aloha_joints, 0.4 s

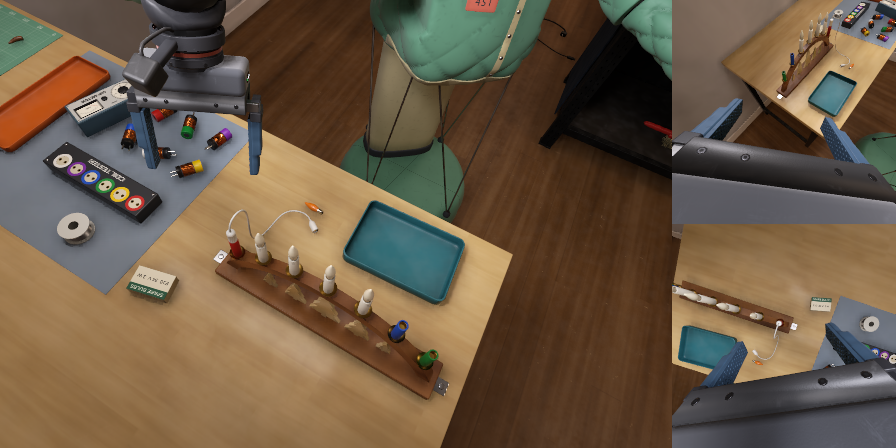R joints 99 90 -72 118 -92 99 35, 591 -607 290, 32 -10 -94, -15 -99 6, 110. L joints 74 23 -44 97 93 -81 142, 804 -61 335, 8 -78 -63, -95 13 -28, 110. Torso joints 518. Camera 916 -524 680, -48 14 -87, 17 98 7
[1.297, 0.405, -0.767, 1.685, 1.630, -1.412, 2.481, 1.00, 1.731, 1.569, -1.262, 2.057, -1.604, 1.736, 0.603, 1.00, 0.518]

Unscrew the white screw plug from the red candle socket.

[1.292, 0.407, -0.768, 1.690, 1.628, -1.409, 2.479, 1.00, 1.739, 1.507, -1.288, 2.049, -1.677, 1.795, 0.680, 1.00, 0.523]
